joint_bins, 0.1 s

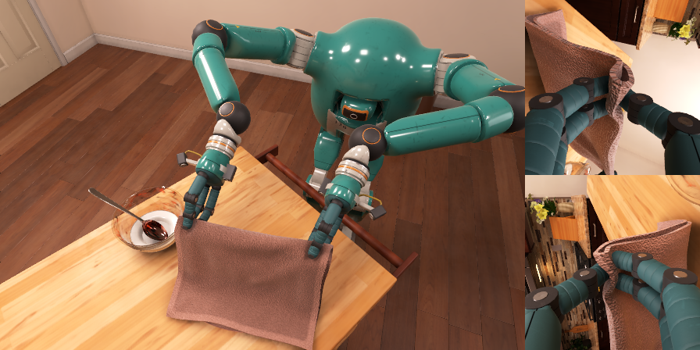R joints 136 68 -104 86 -133 42 75, 793 -236 1074, 93 -1 -38, -38 -4 -93, 0, tips 0 -10 144, 12 6 145, -12 7 145. L joints 134 45 -94 81 -136 51 87, 768 0 1071, 91 -18 -37, 38 4 92, 0, tips 0 11 145, 12 -6 145, -12 -6 145. Torso joints 370. Camera 1056 21 1593, -61 -25 -75, -35 94 -2

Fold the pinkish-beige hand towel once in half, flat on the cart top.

129 133 126 139 133 133 127 0 128 128 128 128 128 128 128 128 128 127 131 129 139 133 134 132 0 128 128 128 128 128 128 128 128 128 129
